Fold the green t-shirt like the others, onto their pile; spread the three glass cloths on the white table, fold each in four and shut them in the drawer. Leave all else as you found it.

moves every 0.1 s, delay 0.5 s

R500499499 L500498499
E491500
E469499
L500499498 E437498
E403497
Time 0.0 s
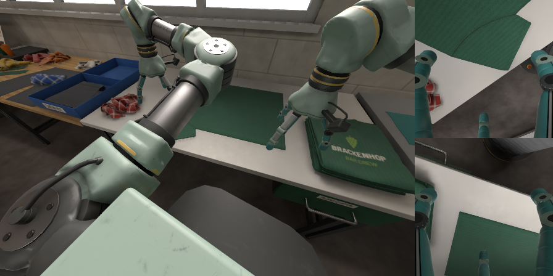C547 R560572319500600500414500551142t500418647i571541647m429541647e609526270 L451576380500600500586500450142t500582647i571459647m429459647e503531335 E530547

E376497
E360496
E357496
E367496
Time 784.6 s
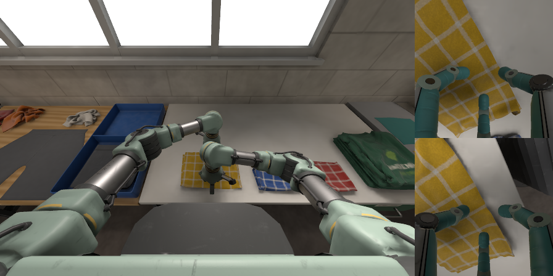C549 R505657317500600499413499451050t500467647i529516646m471517646e574605306 L505657361499600504502496600050t500533647i528484647m471483647e449588318 E500549

R499501498 L499502500
R500501498
R500501499 L500501499
R500503499 L500502499
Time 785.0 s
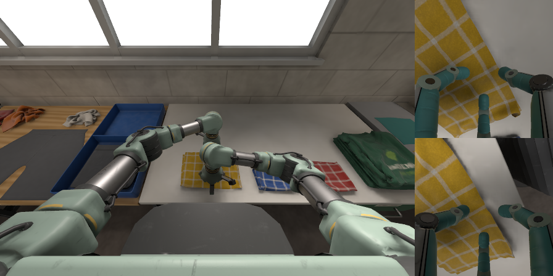C549 R505658317500600499413499451050t500467647i529516646m471517646e573605306 L505658362500600503502497600050t500533647i528484647m471483647e449588318 E500549

R500506499 L500506499
R500509499 L500508499
R500510499 L500510498
R500510499 L499509498
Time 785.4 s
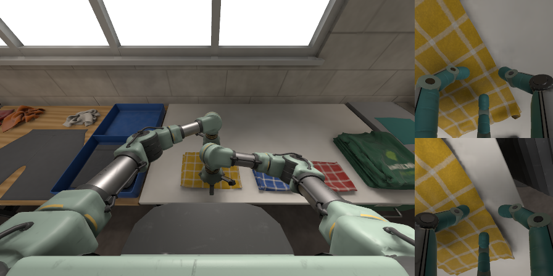C549 R504659317500600499413499451050t500467647i529516646m471517646e573606306 L505659362500600503502497600050t500533647i528484647m471483647e449589318 E500549

R499508498 L499508498
R499506499 L499506499
hold
hold
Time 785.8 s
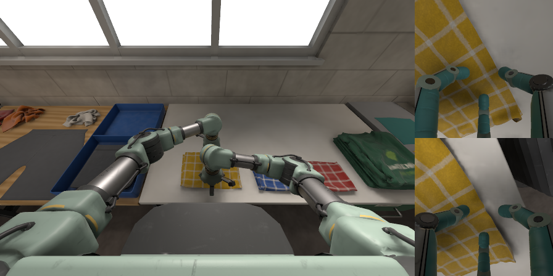C549 R505661317500600499413499451050t500467647i529516646m471517646e573607305 L505662362500600503502497600050t500533647i528484647m471483647e450590317 E500549

hold
hold
R500500499 L500499498
R500501499 L499501498
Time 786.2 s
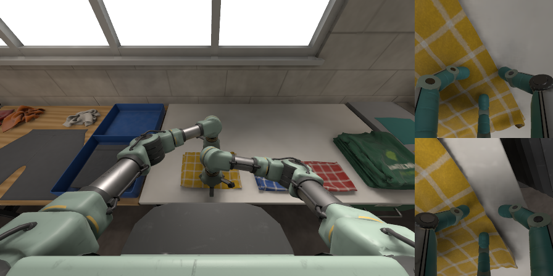C549 R504664317500600499413499451050t500467647i529516646m471517646e573609303 L505665362500600503502497600050t500533647i528484647m471483647e451592316 E500549

R500502499
L499502499
hold
hold
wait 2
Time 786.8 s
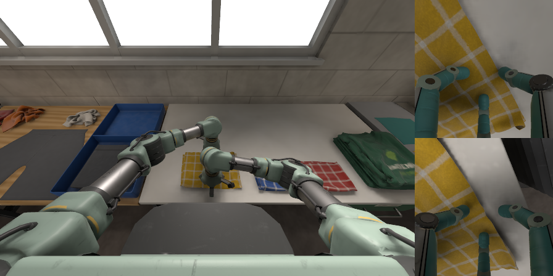C549 R504665317500600499413499451050t500467647i529516646m471517646e573610303 L505665362500600503502497600050t500533647i528484647m471483647e451592316 E500549

R500500499
R500501499 L500499498
L500500498
R500501499
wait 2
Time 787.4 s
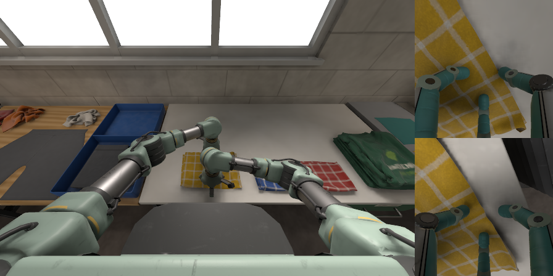C549 R504666317500600499413499451050t500467647i529516646m471517646e573610302 L505666362500600503502497600050t500533647i528484647m471483647e452592316 E500549

R499499499
hold
hold
hold
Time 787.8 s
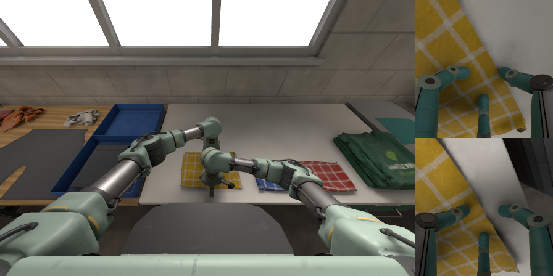C549 R505666317500600499413499451050t500467647i529516646m471517646e573611302 L505666362500600503502497600050t500533647i529484647m472483646e452593316 E500549

R500500499t500504500i497498500m503498500 L499500498t500496500i496502500m503502500
R500500500t500505500i496498500m504498500 Lt500495500i495502500m504502500
Rt500505500 L499500497t500495500i495502500m504502500
R500500501t500505500i496498500m504498500 L499500497t500495500i495502500m504502500
Rt500505500i496498500m504498500 L499500497t500495500i495502500m504502500
R499500501t500505500m503498500 L499500497t500495500i496502500m504502500
R499500501t500505500i496498500m503498500 L499500497t500495500i496502500m504502500
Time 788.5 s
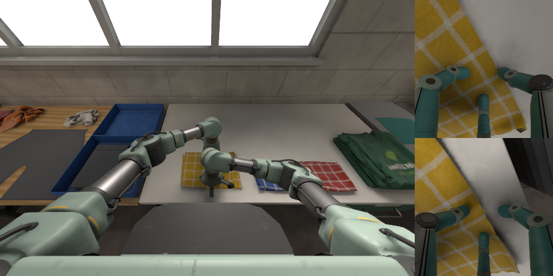C549 R504667317500600499413499451047t500469647i527516646m473516646e573611302 L505667362500600503502497600047t500531647i527485647m473484646e452593316 E500549

R499500501t500505500i496498500m503498500 L499500497t500495500i496502500m504502500
Rt500505500i496498500m503498500 L499499497t500495500i496502500m504502500
R500500501t500504500i496498500m503498500 L499499497t500495500i496502500m504503500
Rt500504500i496498500m503498500 L499499497t500495500i496502500m504503500
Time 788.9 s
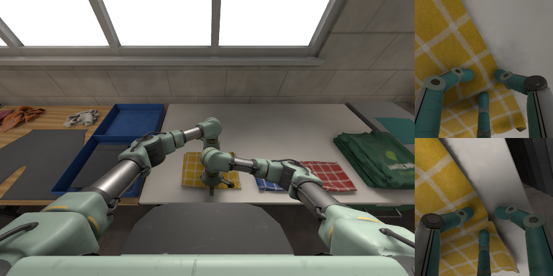C548 R505667318500600499413499451036t500475647i523513646m477514646e573611302 L505667362500600503502497600035t500525647i522487647m477486646e451593316 E500549

R500500501t500504500i496498500m503498500 L499499497t500495500i496502500m504503500
Rt500504500i496497500m503498500 L499500497t500495500i496502500m504503500
R499500500t500504500i496497500m503498500 L499500497t500495500i496503500m504503500
R499500500t500504500i496497500m503498500 L499500497t500494500i496503500m504503500
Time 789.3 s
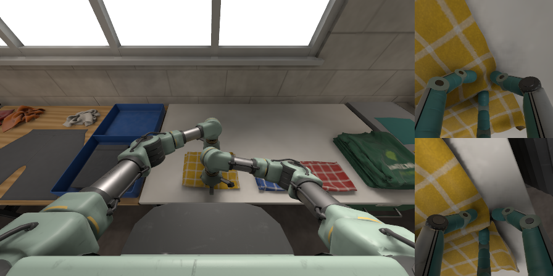C549 R504667319500600499413500451027t500481646i519511646m480512646e573611302 L505667361500600503502497600025t500519647i518490647m481488646e451593316 E500549

R499500501t500504500i496497500m503498500 L499500497t500494500i496503500m504503500
Rt500504500i496497500m503498500 L499500496t500494500i495502500m504503500
R499500501t500504500i495497500m504498500 Lt500493499i495503500m505503500
Rt500505500i495497499m504497500 L499500496t500496499i494503500m505503500
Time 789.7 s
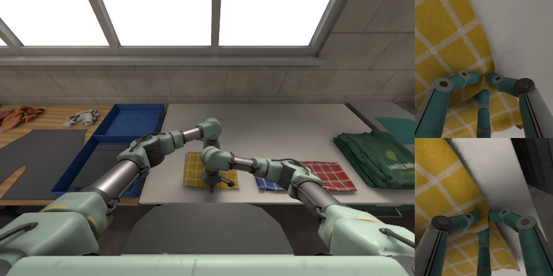C549 R505667319500600499413499451018t500486646i514509646m484510646e573610302 L505667361500600503502497600015t500513647i514492647m485491647e450593316 E500549

R499500501t500505500i494497499m504497500 Lt500498498i497501499m506504499
Rt500501500i493497499m504497500 Lm507505499
Ri497498498m505496499 Lt500490496i490505495m509505495
R500501499t500500499i498498498m506496499 Lt500481490i479512486m519511486
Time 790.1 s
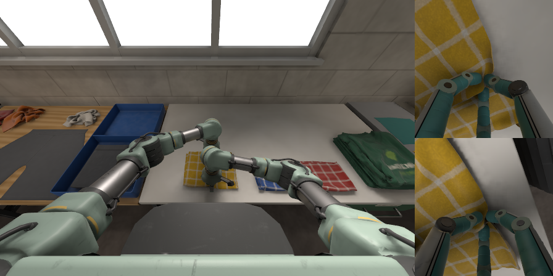C548 R505667320500600499413499451010t500490647i511506647m486509646e573610303 L505666360500600504502496600007t500508648i511494648m488493647e450593316 E500549

Rm506496499 Lt500473484i470517477m528516477
Rt500507497i490494495m508495496 Lt500473482i469518474m529517475
Rt500516492i479488487m518490488
Rt500524486i470483477m526485478
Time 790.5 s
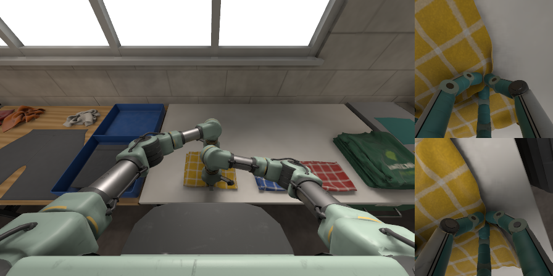C548 R504666320500600499413499451006t500491648i509506649m488507648e572610303 L505666360500600504502496600005t500509648i510495648m490495648e449593316 E500549

Rt500525484i469481474m528484476
hold
Ri470481475
hold
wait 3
